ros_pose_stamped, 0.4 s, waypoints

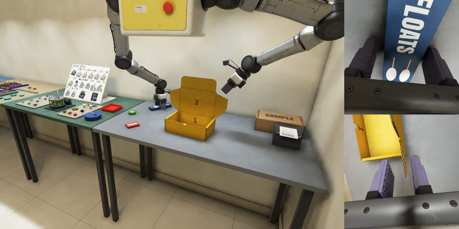R 283 -222 249, 3 61 -79, 100 -5 1, 30. L 468 275 15, -1 0 -100, -52 -85 0, 74. Base. Camera -758 -396 503, 84 39 -37, 43 -90 2
right_pose: {position: {x: 0.2827, y: -0.2221, z: 0.2490}, orientation: {x: -0.684, y: -0.654, z: -0.235, w: 0.221}}
right_gripper: {position: 0.0300}
left_pose: {position: {x: 0.4684, y: 0.2750, z: 0.0155}, orientation: {x: -0.962, y: 0.271, z: 0.003, w: 0.001}}
left_gripper: {position: 0.0741}
base: {forward: 0.0000, left: 0.0000, turn_left: 0.000}

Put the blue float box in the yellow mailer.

left_pose: {position: {x: 0.4682, y: 0.2751, z: 0.0153}, orientation: {x: -0.963, y: 0.271, z: -0.001, w: 0.002}}
left_gripper: {position: 0.0481}
